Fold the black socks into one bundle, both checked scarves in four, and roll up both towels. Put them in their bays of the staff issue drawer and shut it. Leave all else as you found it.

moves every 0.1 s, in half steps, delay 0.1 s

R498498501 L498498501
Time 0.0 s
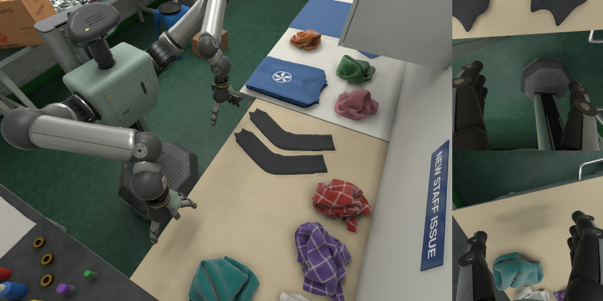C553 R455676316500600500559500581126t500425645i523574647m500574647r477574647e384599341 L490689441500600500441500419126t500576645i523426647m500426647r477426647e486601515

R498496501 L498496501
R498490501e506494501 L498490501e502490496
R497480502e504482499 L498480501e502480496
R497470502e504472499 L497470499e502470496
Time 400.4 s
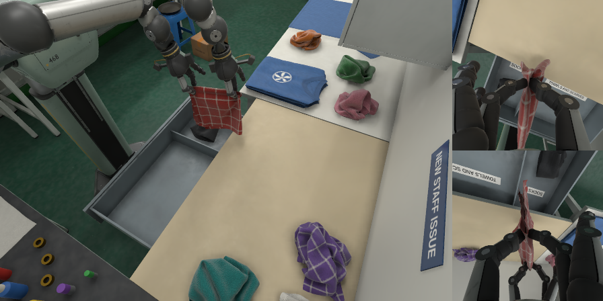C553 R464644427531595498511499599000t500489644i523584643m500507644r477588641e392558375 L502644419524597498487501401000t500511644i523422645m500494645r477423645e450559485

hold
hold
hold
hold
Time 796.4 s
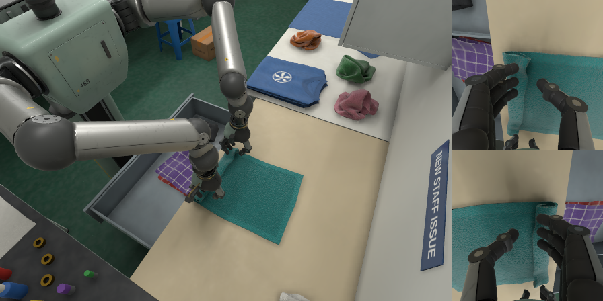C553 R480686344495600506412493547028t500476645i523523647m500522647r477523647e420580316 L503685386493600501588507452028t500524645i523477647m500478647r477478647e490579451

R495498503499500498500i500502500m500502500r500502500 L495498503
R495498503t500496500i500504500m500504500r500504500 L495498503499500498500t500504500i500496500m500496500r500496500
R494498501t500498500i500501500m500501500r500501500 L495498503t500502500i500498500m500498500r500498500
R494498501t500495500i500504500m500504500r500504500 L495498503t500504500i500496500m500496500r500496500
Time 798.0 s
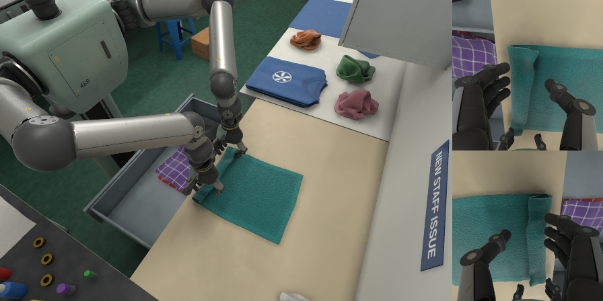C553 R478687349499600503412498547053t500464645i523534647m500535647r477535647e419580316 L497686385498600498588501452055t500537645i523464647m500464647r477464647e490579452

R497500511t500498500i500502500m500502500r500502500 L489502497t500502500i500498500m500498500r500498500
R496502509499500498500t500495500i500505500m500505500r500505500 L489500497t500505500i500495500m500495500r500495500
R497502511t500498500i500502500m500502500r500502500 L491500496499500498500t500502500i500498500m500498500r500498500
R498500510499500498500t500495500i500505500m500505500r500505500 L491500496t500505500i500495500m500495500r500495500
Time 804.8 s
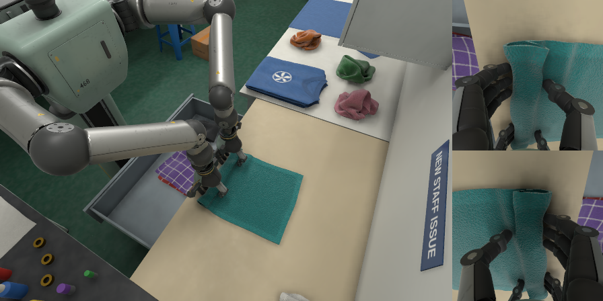C553 R482696351506600500412505547047t500467645i523532647m500532647r477532647e422587317 L499696381505600495588493453047t500532645i523467646m500468646r477468646e491586449

R500498500503500505500r500497500 L495498503502500504500t500501500
R502496499502500504500t500504499i500497500m500497500r500497500 L495498503503500505500t500499500i500501500
R497498499502500504500t500504499i500497500m500497500r500497500 Lt500496500i500502500m500502500r500502500
R497498499502500504500i500497500r500497500 L498498501501500502500
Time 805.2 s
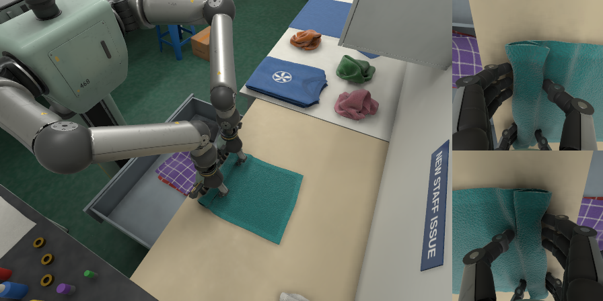C553 R483696350502600502412501547041t500471645i523529647m500529647r477529647e423587319 L498696382501600497588498452045t500531645i523468647m500469646r477469646e490586448

L496498502501500502500i500502500m500502500r500502500
R498498501501500502500i500498500m500498500r500498500 L496498502501500502500t500497500i500503500m500503500r500503500
R498498501502500504500 L496498502501500502500t500497500
Rt500502500i500498500m500498500r500498500 L498498501501500502500i500503500m500503500r500503500
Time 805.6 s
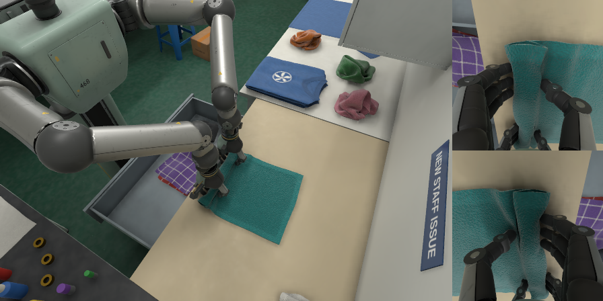C553 R482696350500600503412499547036t500473644i523527647m500527647r477527647e423587319 L498696382499600497588499453039t500528645i523470647m500471646r477471646e490586448

R498498501502500504500t500503500 L498498501502500504500t500497500i500503500m500503500r500503500
R498498501502500504500i500498500m500498500r500498500 L497498499502500504500
R497498499503500505500t500503500i500498500r500498500 L499498498503500505500t500497500i500503500m500502500r500502500
R499498498503500505500t500503500i500498500m500498500r500498500 L500498500503500505500t500497500m500502500r500502500
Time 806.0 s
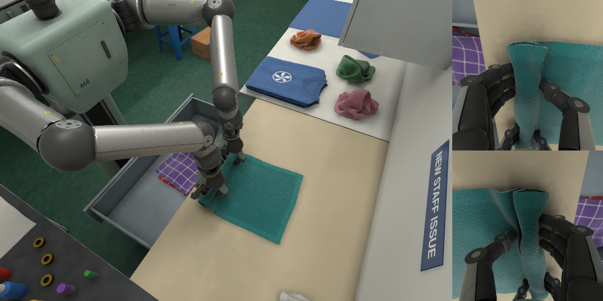C553 R483696351498600504412496547032t500475644i523525647m500525647r477525647e424588320 L498696382497600499588502453033t500525644i523473646m500474646r477474646e490587447

R500498500503500505500i500498500m500498500r500498500 L498498501503500505500i500503500m500502500r500502500
R498498501503500505500t500503500i500498500m500497500r500497500 L498496501503500505500t500497500m500503500r500503500
R496498502503500505500i500497500 L500496500504500507500t500497499i500502500
R497498499503500505500m500497500 L500498500504500507500t500497499i500502500m500503500r500503500
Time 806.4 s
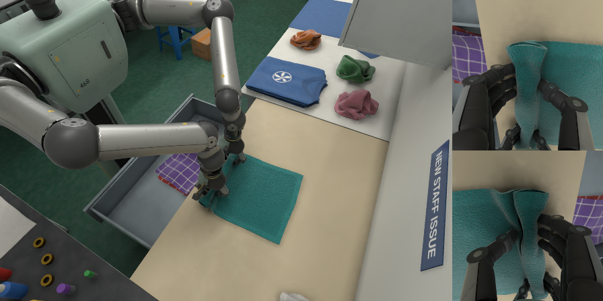C553 R483696350493600507412491547028t500477644i523523646m500523647r477523647e425588322 L498696382493600501588507453029t500522645i523476646m500476646r477476646e489587445

R497498499504500507500t500503499i500497499r500498499 L498498501504500507500i500502500
R500498500504500507500r500498499 L498498501504500507500t500498500
R498498501505500509500m500498500 L500498500505500509500t500498500i500502500m500501500
R498498501505500509500t500502500i500499500 L500498500505500509500t500498500m500501500r500501500
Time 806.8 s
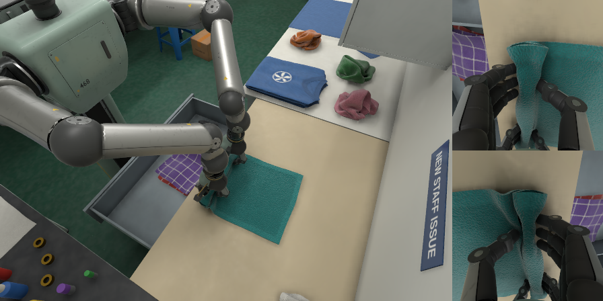C553 R483696350488599509413485546023t500479644i523520646m500520646r477520646e426589324 L498695381487599504587513453024t500520644i523478646m500479646r477479646e489588443

R497498499505500509500r500499500 L500498500505500509500t500498500i500502500m500502500r500502500
R497498499505500509500 L500498500505500509500t500498500
R497498499506500511500t500502500i500499500r500498500 L498496501506502511500t500498500
R498498501506500511500 L498496501506500511500t500498500i500502500m500502500r500502500
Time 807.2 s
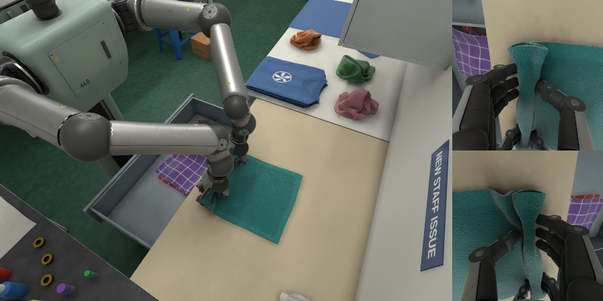C553 R483695350482597513414478546021t500480644i523519646m500519647r477520646e429591328 L498695381480598507586521453021t500519644i523479646m500480646r477480646e487589438

Ri500499500m500499499 L498498501504500507500t500498500
R496498502501500502500i500499500 Lt500498500
Rr500499500 Lt500498500i500502500m500502500r500502500
Rt500501500i500499500m500499500 Lt500498500
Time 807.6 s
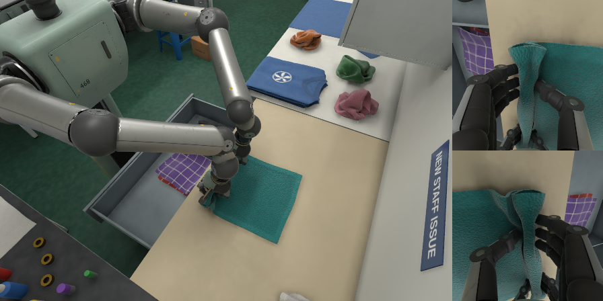C553 R483695350477596515415472545019t500481644i523519646m500518646r477518646e431592332 L498695381475596510584527453018t500517644i523481646m500482646r477482646e485590434

L498498501t500498500
Ri500499500 Lt500497500i500502500m500502500r500502500
Rt500502500m500499500 Lt500497499
Rt500503499i500498500m500498500r500498500 Lt500496498i500503499m500503499r500503499
Rt500504499 L496498502501500502500t500495498i500503499m500503499r500503499
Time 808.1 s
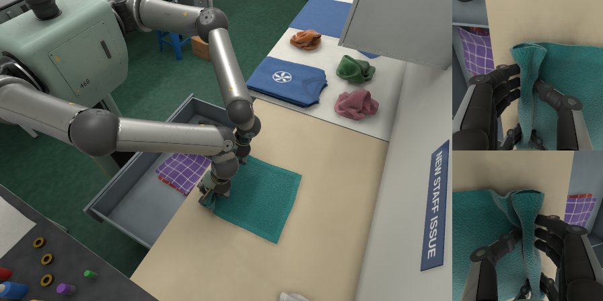C553 R483695350477596515415472545018t500482644i523518646m500518646r477518646e431592332 L498695381475596510584527453013t500515644i523483647m500484646r477484646e485590434

R496496502i500498500m500497500r500498500 L496498502502500504500m500503499
R495496503499500498500t500504499i500498500r500498500
Rm500497499 L498498501503500501500
R496496500499500498500i500498500m500497499r500498500 L496496502504500503500
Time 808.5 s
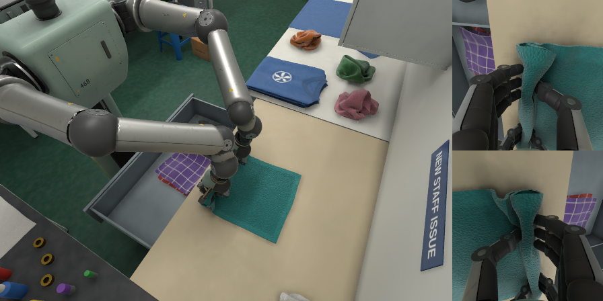C553 R483695350478596515415473545014t500484643i523516646m500517646r477516646e430592331 L498695381473596511584529454010t500512643i523485646m500485646r477486646e485591433

R496496500t500503499 L496498502502500504500i500501500
R496496502
R495496503499500498500i500498499m500497499 L496498502502500504500
Rt500503499 L496496502502500504500i500501500
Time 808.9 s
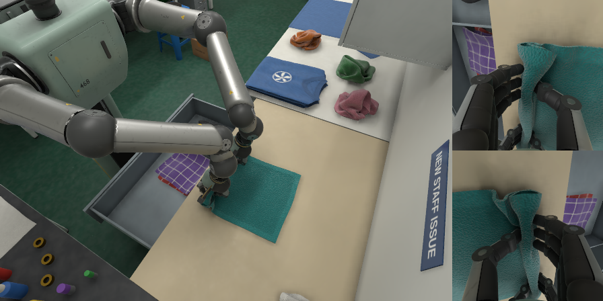C553 R483695350478596515415474545013t500485643i523515646m500516646r477515646e430591331 L498695381471595513583531454010t500512643i523486646m500485646r477486646e484591431

R496496500 L496496502501500502500
R496496500499500498500i500499500r500499500 L496498502501500502500
R496496502 L497498504501500502500
L496498502501500502500
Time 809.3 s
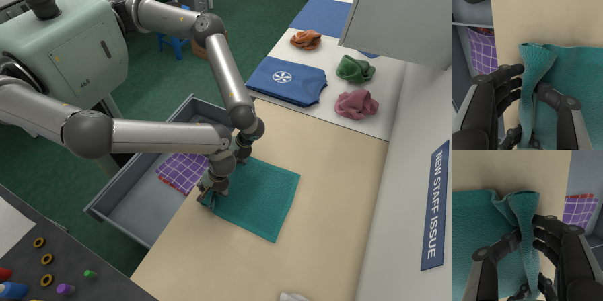C553 R482694350479597514414475545013t500485643i523514646m500516646r477514646e429590329 L498695381469594514582534454010t500512643i523486646m500485646r477486646e483592429

hold
hold
Lr500501500
Le495494491
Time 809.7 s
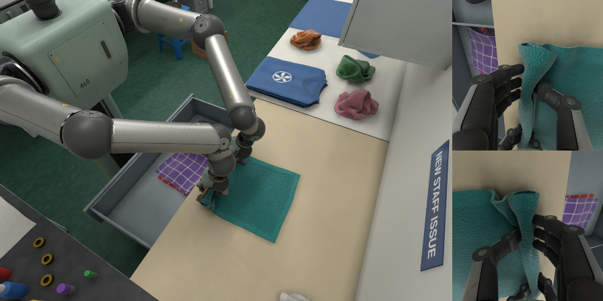C553 R482694350480597514414475545013t500485643i523514646m500516646r477514646e429590329 L498695381469594514582534455010t500512643i523486646m500485646r477486646e482592429

Lm500503500e493486490
Le494482489
Lr500501500e493482490
R494498501501500502500 Li500501500e493484490
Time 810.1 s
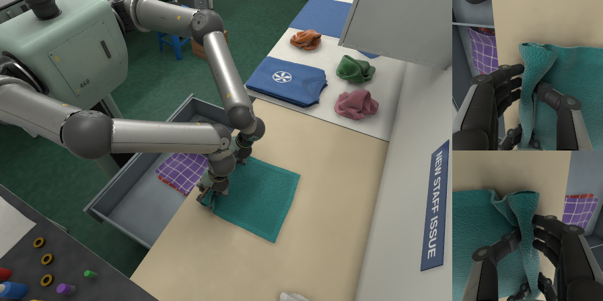C553 R482694350480597514414475545013t500486643i523514646m500516646r477514646e429590329 L498695381469594514582534455009t500512643i523486646m500485646r477487646e482589428

R490494503503500505500 L494494506501500502500t500497500
R489488506505500509500 L490488507e496486497
R486490508506500511500 L489490508501500502500m500503499r500502500
R483490507506500511500 L489490508501500502500t500497499i500502500
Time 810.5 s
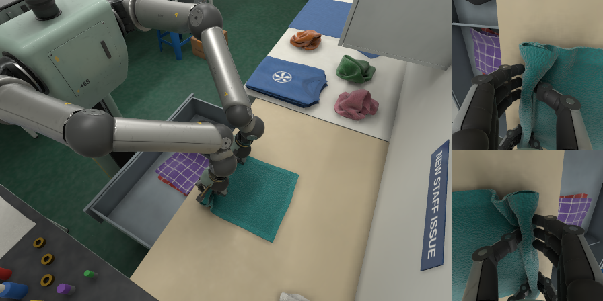C553 R481693351475595516416470545013t500486643i523514646m500516646r477514646e430590330 L497693382468594515582535455009t500512644i523486646m500485647r477487646e481584428

R483494507506498511500 L487492509502500504500t500497499m500504499
R485494506506500511500 L486494508502500504500t500496499
R486498508505500509500 L488496507503500505500i500502499r500502499
R486498508504500507500 L489496508503500505500
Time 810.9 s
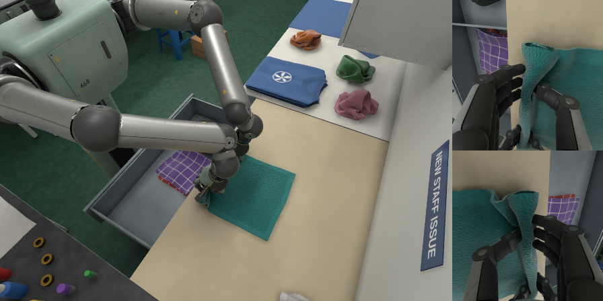C553 R478691352468592520418462543012t500486643i523514646m500516646r477514646e431591334 L494692384466593516581538455008t500511644i523488646m500486647r477488646e482583429

R483498507504500507500 L486498508503500505500m500505498
R483498507504500507500 L486498508504500507500
R485498506503500505500 L486498508504500507500r500502500
R485498506503500505500r500499500 L487498509503500505500
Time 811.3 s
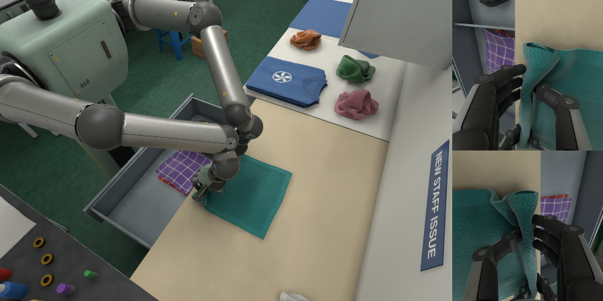C553 R475692354463590523420457542012t500486643i523514646m500516646r477514646e432592336 L492692385461590518579543456007t500511644i523488646m500486647r477488646e481583428

R485500506503500505500 L486498508503500505500e495496491
R486500508503500505500e506504515 L488498507503500505500
R489498506502500504500m500497499e505498513 L491498505
Lm500505499
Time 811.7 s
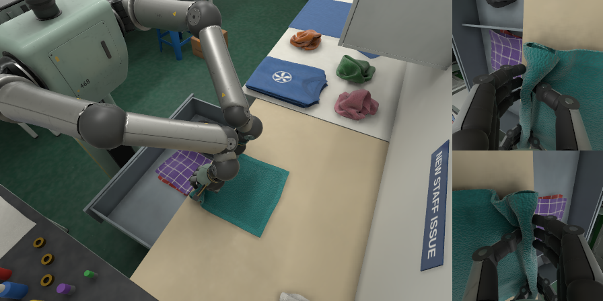C553 R473692355460588525422453541012t500486643i523514646m500516646r477514646e433593337 L490692386458588520577547457007t500511644i523488646m500486647r477488646e480583427

hold
Rr500499499
Lt500496499r500502499
Ri500498500
R494498501 Li500502500
L498496501
hold
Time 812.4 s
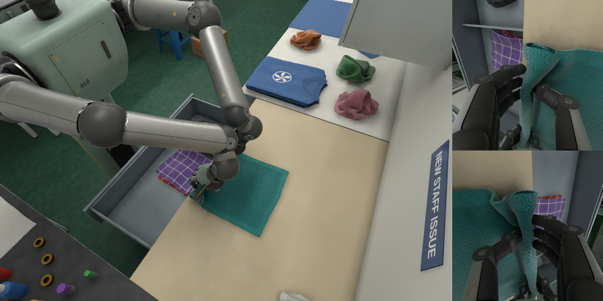C553 R473692355459588525422453541012t500486643i523514646m500516646r477513646e433592337 L490692386458588520577547457007t500511644i523488646m500486647r477489646e480583427

L498498501
hold
Lt500497499i500501500
R493500499497500495500 L496500502497500495500
R491502500493500488500 L496502505493500488500e514496526
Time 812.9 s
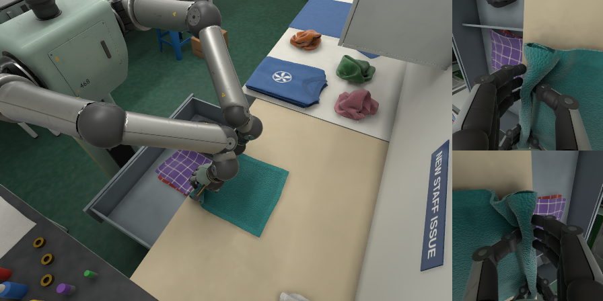C553 R473692355460588524422453541012t500486643i523513646m500516646r477513646e433592337 L490692386458589520577546457007t500511644i523489646m500486647r477489646e480583427

R492502502490500481500 L494502506491500482500r500501500e523498542
R495504503489500479500 L494504506489500479500t500497499e526506549
R496502502489500479500 L493504504489500479500e524506549
R496504502489500479500 L494504506490498481500t500498499m500504499e520508546
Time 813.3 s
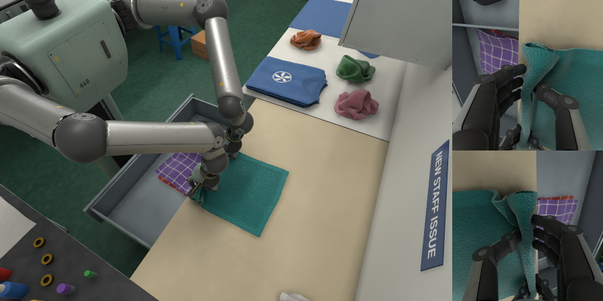C553 R472693355472594518416467544012t500486643i523513646m500515646r477513645e427589326 L489693387471595513583532454007t500511644i523489646m500486647r477489646e485581436

R495504503489502479500 L496504505489498479500e515510537
R494502501489502479500 L496504502489500479500i500500499
R494502501492500484500 L495502503492500486500m500503499
R496502502r500499500 Li500499500
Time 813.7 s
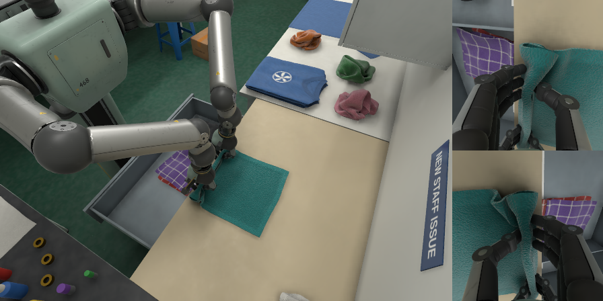C553 R471694356487599510413484546011t500486643i523513646m500515646r477513645e422587318 L489694387485599505587516453007t500512645i523489646m500487647r477489646e489582446

L498500501499500498500i500500501
Lt500496499m500503499
Rt500503500 Li500501500
hold
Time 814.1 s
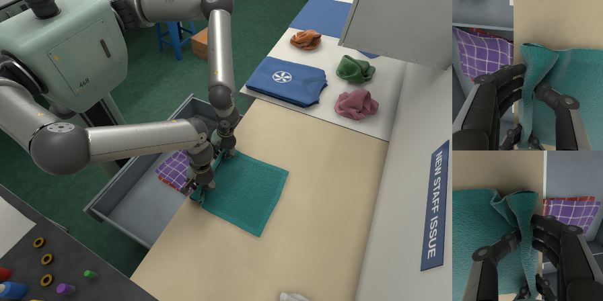C553 R471695356488599509413485546011t500486643i523513646m500515646r477513646e422587317 L489694387486599504587514453007t500512645i523488647m500487647r477489646e489581447

Rm500497500 Lt500497499
R500498500498500496500t500503499r500499500 L500498500498500496500t500499499m500502499
R500498500496500493500 L500498500496500493500t500502500i500499500m500501499r500499500
R497498499494500489500t500501499m500498499 L498498501494500489500t500506500i500496500m500498499r500495500
R498498501492500486500t500497501i500502500m500501500r500502501 L496498502493500488500t500503500i500498500m500499500r500497500
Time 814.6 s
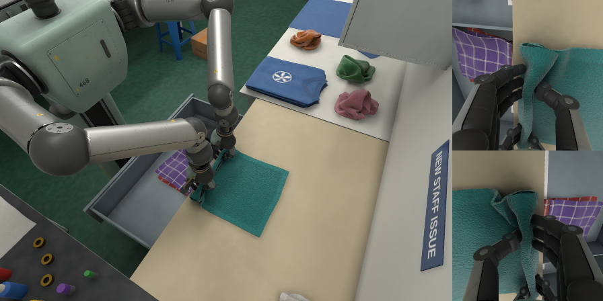C553 R472695356491599508412488546010t500486644i523513646m500514646r477513646e421586317 L489694387489599503587511453008t500512645i523489646m500487647r477489646e490581448

R498496501492502486500t500494501i500505500m500504500r500505501 L498498501492500486500t500506500i500494500m500496500r500494500
R498496501493502488500i500504500m500503500r500504500 L500498500493500488500t500503500i500497500m500498500r500497500
R500498500495500491500t500493500i500506500m500505500r500506500 L500498500494500489500t500505500i500495500m500494500r500493500
R500498500495500491500t500497500i500502500m500502500r500502500 L498498501495500491500t500502500i500498500m500496500r500497500
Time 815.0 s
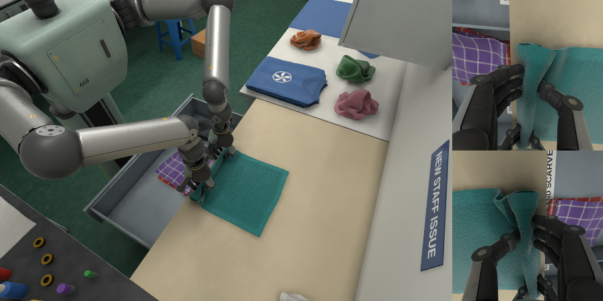C553 R472695355500600503412499548017t500482645i523517646m500517646r477516646e419585314 L489694387498600498588501452016t500518645i523484646m500484646r477484646e490580451

R500496500495500491500t500495500i500504500m500504500r500505500 L498498501496500493500t500504500i500495500m500493500r500495500
R498496501496500493500t500498500m500502500r500503500 L500498500496500493500t500502500i500498500m500496500r500499500
R498498501497500495500t500495500i500506500m500505500r500506500 L497498499496500493500t500505500i500495500m500496500r500496500
R498498501497500495500t500498500i500503500m500502500r500502500 L498498501497500495500t500503500i500498500m500499500r500499500
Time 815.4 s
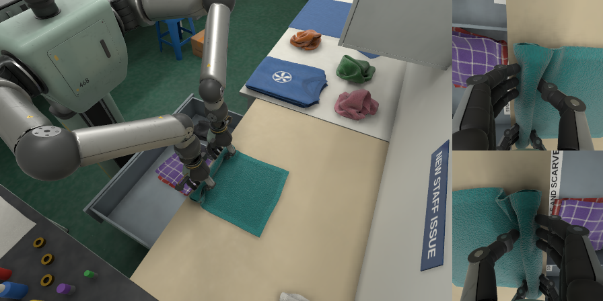C553 R472694355506600500412505547025t500478645i523521646m500521646r477521646e419585313 L489694387504600495588494452026t500521645i523480646m500478646r477479646e490579452

R500498500497500495500t500495500i500505500m500505500r500505500 L500498500497500495500t500505500i500495500m500497500r500496500
R500498500497500495500t500498500i500502500m500502500r500502500 L500498500497500495500t500502500i500498500m500499500r500499500
R498498501497500495500t500495500i500505500m500505500r500505500 L498498501497500495500t500505500i500495500m500496500r500496500
Rt500498500i500502500m500502500r500502500 L500498500t500502500i500499500m500499500r500498500
